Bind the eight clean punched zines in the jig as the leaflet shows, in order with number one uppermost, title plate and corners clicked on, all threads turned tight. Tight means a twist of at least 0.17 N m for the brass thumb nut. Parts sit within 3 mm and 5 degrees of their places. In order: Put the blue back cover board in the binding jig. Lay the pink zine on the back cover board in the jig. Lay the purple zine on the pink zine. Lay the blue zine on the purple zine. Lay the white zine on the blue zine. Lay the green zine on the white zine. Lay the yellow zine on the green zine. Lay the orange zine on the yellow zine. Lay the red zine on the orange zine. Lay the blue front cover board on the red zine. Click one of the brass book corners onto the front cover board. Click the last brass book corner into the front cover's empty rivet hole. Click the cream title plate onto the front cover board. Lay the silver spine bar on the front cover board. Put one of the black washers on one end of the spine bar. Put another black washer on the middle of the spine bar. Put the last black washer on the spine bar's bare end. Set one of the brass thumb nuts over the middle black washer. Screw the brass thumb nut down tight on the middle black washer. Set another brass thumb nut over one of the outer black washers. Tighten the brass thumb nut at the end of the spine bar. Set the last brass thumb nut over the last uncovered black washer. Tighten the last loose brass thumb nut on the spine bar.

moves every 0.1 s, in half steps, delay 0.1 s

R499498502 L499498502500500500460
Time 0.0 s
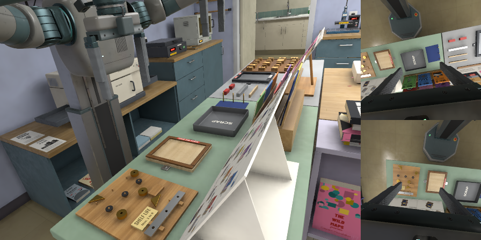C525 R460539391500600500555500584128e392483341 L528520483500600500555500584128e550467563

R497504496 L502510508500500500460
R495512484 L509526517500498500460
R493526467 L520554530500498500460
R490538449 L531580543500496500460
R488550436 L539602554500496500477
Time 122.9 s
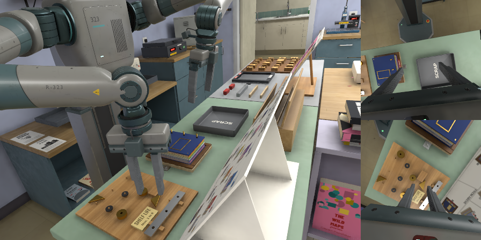C525 R469597357500600500598500481041e388510341 L510569457486599508553500585121e549470524

L542460610490504481500e508454626
L541462607490502481500e503464625
L535466593491502483500e499472612
L527474575493502487500e498482590
L518484546e498490556
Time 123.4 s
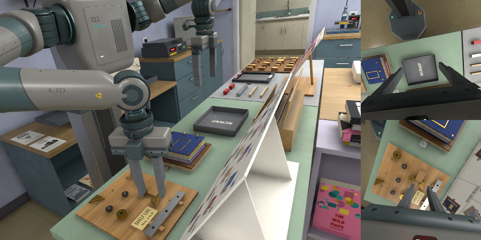C525 R469597357500600500598500478041e388510341 L518562476498600501554500584121e550463548

Le498494524
L502496508501500498500
hold
L498498503
hold
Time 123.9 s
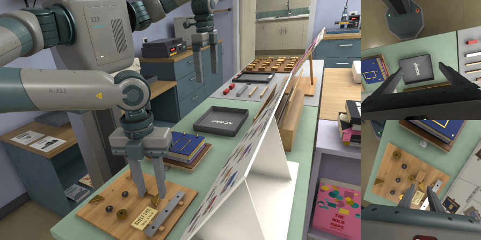C525 R469597357500600500598500478041e388510341 L519561479500600501555500584121e549462551

hold
hold
hold
L500498504
hold
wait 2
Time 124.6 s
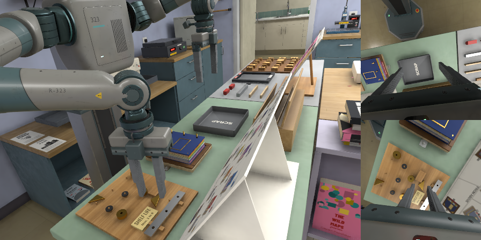C525 R469597357500600500598500478041e388510341 L519561479500600501555499584121e549462552

L499500502
hold
R499502502500500500492
R499510502
R499520502501500498500
R499526502
R499524502
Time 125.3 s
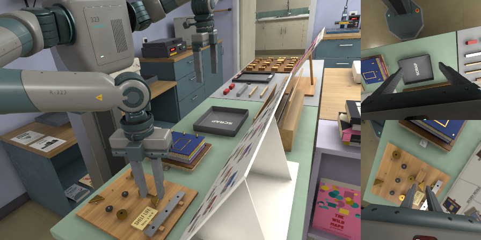C525 R469599357500600500598500478033e388512341 L519561479500600501555499584121e549462552

R499518502500500500500
R499510502
hold
hold
R499500502500500500467
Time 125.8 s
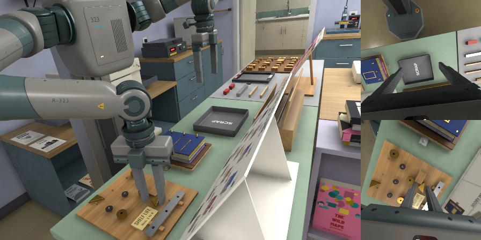C525 R469603357500600500598500478033e388513341 L519561479500600501555499584121e549462552

hold
R499498502
hold
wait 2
R499480502
R500460504500498500500
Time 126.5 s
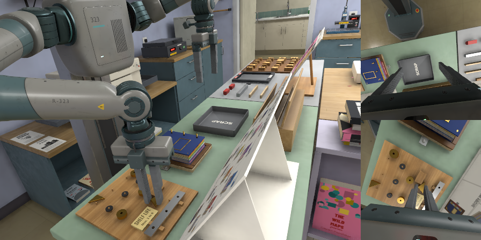C525 R469602357500600500598500478020e388513341 L519561479500600501555499584121e549462552

R504440509500488500500
R510430519500472500500
R523434536500444500500e531472499
R534444551500420500500e547476501
R539454561500404500500e560478504
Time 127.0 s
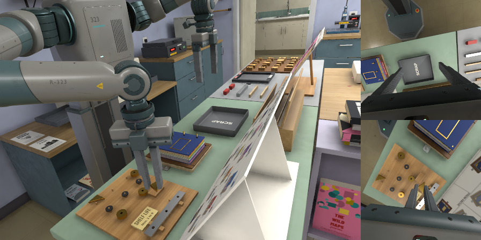C525 R472591361501600500600499503020e391508341 L519561479500600501555499584121e549462552

R541462566500396500500
R543468567500392500500
R544476568500392500500
R544484568500392500500
R544492568500392500500e570494514
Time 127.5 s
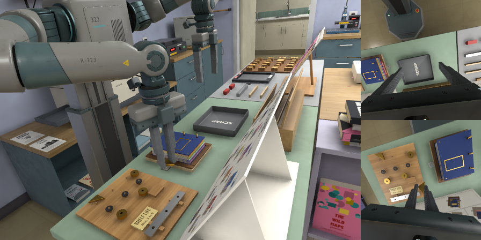C525 R481585374500600501572500569020e403506342 L519561479500600501555499584121e549462552

R544496568501390498500
R543496567499390497500
R543496567499392497500
R542498565498396499500
R535504556500412500500
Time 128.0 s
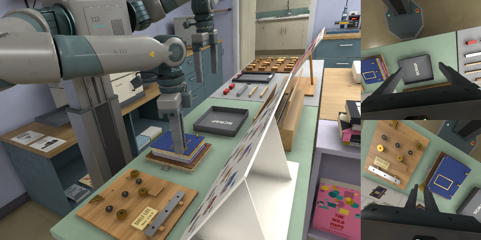C525 R490585387500600500506500600020e416505346 L519561479500600501555499584121e549462552

R527512542500432500500e549502518
R515518527501458498500
R507522513
hold
hold
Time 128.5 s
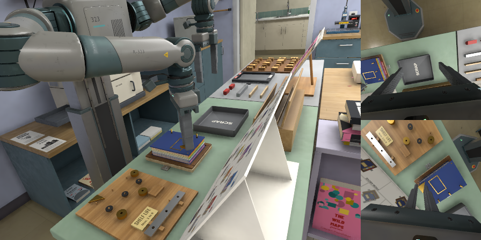C525 R494588393500600501475499597020e422506348 L519561479500600501555499584121e549462552

hold
hold
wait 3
R497502501499498502500
R497506501
R497512501
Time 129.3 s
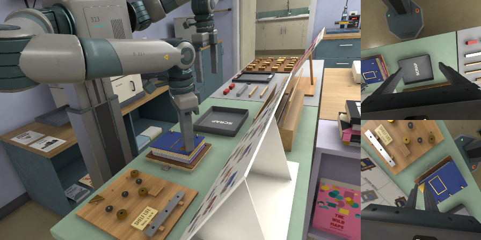C525 R494589393500600501474499597020e422507348 L519561479500600501555499584121e549462552

R497518501
R496520500498500499500
R496518500
R496516500
R497516501
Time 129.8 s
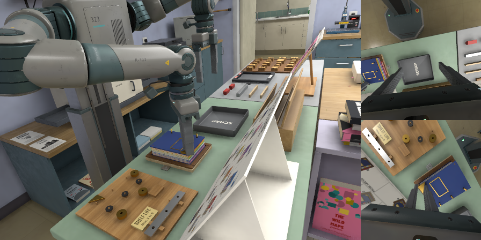C525 R493593392500600500474500597020e422509349 L519561479500600501555499584121e549462552

R499516502
R499516502
R499520502
R497520501
R497518501
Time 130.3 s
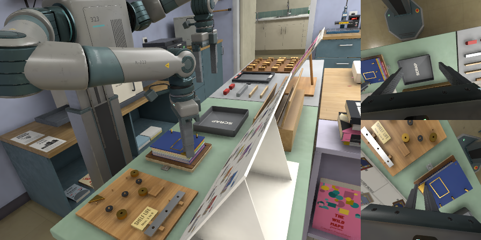C525 R494594392500600500474500597021e422510349 L519561479500600501555500584121e549462552

R497512501
R497504501
R497494501
R497490501
R497488501
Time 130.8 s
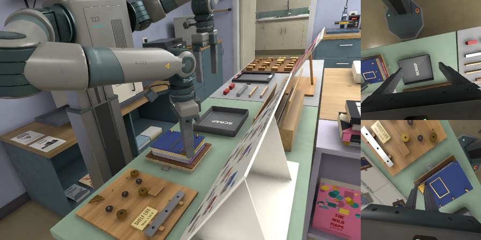C525 R494594392500600500474500597020e422510349 L519561479500600501555499584121e549462552

R497488501
hold
hold
hold
hold
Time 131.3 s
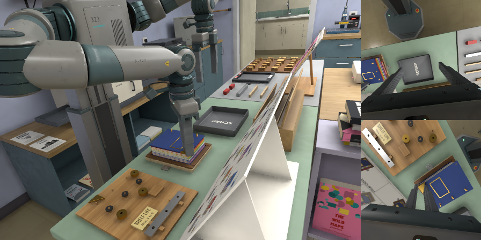C525 R493592392500600500474500597020e422509349 L519561479500600501555499584121e549462552

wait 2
R499500502
R499502502
R499504502
R499504502
R499502502500498500500
R499500502500498500510
R497498501500500500508
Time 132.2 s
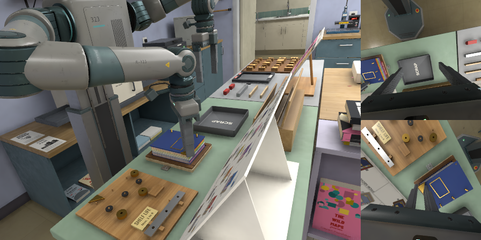C525 R494593392500600500474500597020e422509349 L519561479500600501555499584121e549462552

hold
R497498501
hold
hold
R496472500
R488450498500502500500
